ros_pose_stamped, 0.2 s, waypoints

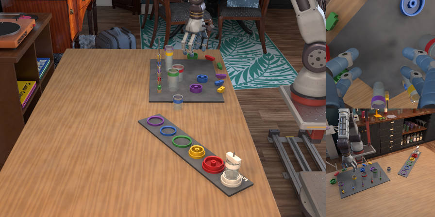R 791 -179 107, 1 0 -100, 64 77 0, 70, tips 19 -43 147, 18 43 146, -18 43 146, -18 -43 147. Base. Camera 943 1577 772, -1 -88 -48, -100 0 1
pose: {position: {x: 0.7912, y: -0.1789, z: 0.1066}, orientation: {x: 0.337, y: 0.941, z: 0.000, w: 0.004}}
gripper: {position: 0.0705}
thumb: {thumb_x: 0.0189, thumb_y: -0.0431, thumb_z: 0.1469}
index: {index_x: 0.0184, index_y: 0.0433, index_z: 0.1463}
middle: {middle_x: -0.0184, middle_y: 0.0433, middle_z: 0.1463}
ring: {ring_x: -0.0184, ring_y: -0.0430, ring_z: 0.1466}
base: {forward: 0.0000, left: 0.0000, turn_left: 0.000}

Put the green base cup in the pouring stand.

pose: {position: {x: 0.7885, y: -0.2321, z: 0.1021}, orientation: {x: 0.342, y: 0.940, z: -0.003, w: 0.005}}
gripper: {position: 0.0713}
thumb: {thumb_x: 0.0188, thumb_y: -0.0434, thumb_z: 0.1469}
index: {index_x: 0.0184, index_y: 0.0442, index_z: 0.1463}
middle: {middle_x: -0.0184, middle_y: 0.0439, middle_z: 0.1463}
ring: {ring_x: -0.0184, ring_y: -0.0432, ring_z: 0.1466}
base: {forward: 0.0000, left: 0.0002, turn_left: 0.000}
